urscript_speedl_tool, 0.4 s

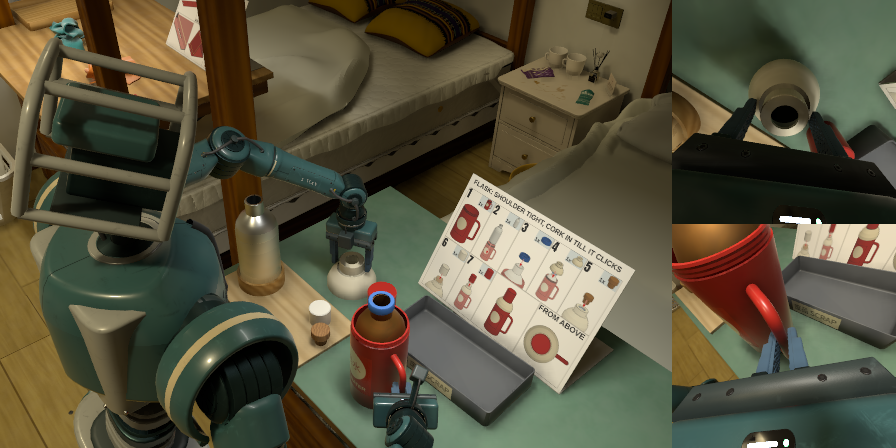R 120 1048 798, 4 50 86, 100 0 -4, 12. L 32 1085 1200, 1 100 0, 92 -1 -38, 74. Base. Camera 1156, 0 63 78, 100 0 0

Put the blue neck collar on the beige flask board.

speedl(in_tool([0.000, 0.000, 0.000, 0.00, 0.00, 0.00]), a=5) # right
rq_move(255) # right
speedl(in_tool([-0.083, 0.052, -0.154, 0.01, -0.03, 0.20]), a=5) # left
rq_move(95) # left
set_base([0.000, 0.000, 0.000])
